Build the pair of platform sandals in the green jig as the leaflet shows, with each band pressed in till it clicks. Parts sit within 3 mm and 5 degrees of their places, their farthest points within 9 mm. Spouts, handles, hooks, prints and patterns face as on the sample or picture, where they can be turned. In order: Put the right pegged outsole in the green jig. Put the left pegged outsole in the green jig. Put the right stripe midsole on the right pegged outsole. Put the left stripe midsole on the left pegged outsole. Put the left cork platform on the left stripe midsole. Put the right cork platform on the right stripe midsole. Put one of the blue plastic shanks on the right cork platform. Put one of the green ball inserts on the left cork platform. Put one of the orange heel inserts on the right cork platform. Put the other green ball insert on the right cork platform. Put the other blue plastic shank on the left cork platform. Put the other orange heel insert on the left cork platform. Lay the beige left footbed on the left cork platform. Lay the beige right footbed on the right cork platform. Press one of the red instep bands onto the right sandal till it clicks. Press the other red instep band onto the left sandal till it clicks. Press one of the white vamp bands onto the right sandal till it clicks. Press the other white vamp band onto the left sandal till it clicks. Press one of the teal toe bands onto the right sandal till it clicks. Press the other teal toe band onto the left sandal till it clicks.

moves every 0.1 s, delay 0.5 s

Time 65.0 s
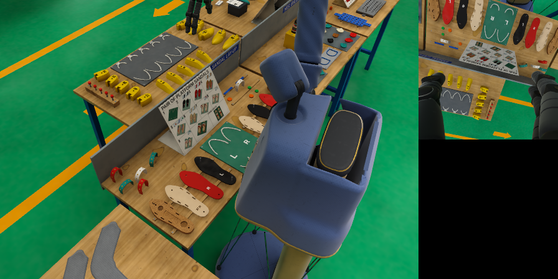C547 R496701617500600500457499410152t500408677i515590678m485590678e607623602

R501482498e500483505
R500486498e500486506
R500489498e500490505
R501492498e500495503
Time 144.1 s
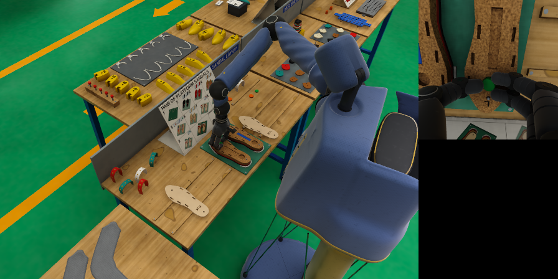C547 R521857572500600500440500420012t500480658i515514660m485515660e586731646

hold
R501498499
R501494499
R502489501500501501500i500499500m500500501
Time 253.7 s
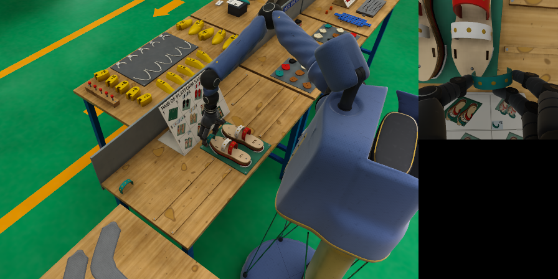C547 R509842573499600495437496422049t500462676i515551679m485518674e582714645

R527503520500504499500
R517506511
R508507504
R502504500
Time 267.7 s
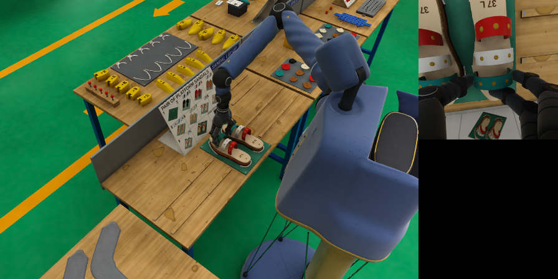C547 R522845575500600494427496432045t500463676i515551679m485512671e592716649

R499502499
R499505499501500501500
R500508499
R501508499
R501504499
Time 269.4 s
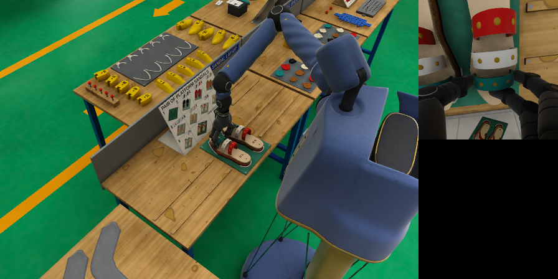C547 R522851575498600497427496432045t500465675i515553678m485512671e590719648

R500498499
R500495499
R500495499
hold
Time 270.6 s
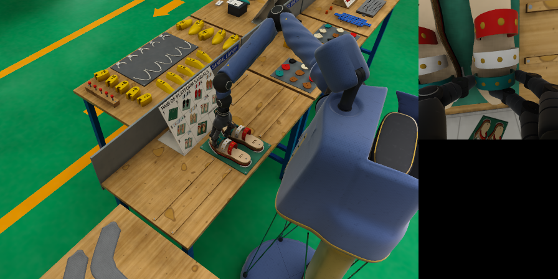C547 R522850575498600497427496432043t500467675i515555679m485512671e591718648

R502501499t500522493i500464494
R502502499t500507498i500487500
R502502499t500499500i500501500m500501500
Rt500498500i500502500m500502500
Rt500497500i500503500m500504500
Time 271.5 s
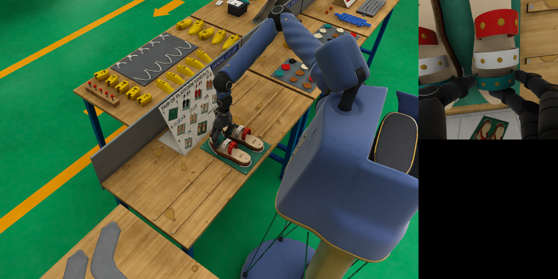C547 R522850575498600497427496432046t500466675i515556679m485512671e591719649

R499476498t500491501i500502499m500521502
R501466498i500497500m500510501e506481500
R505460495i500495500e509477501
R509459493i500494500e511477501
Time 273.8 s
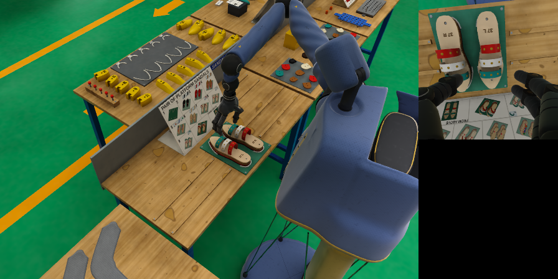C547 R528820570498600497427496432092t500442677i515557678m485556678e597702649

done
